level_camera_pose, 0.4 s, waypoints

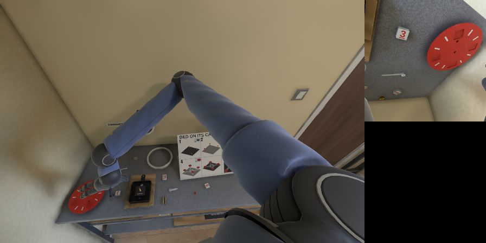R -405 721 333, -46 86 23, -82 -31 -49, 152, tips 0 -106 166, 15 105 167, -15 107 166. Base. Camera 841, 0 63 77, 100 0 0
R399680333454586523418469451152t500500500i500500500m500500500 B500500500

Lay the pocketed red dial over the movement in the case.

R372681331472595512429487431152t500494497i500505498m500503498
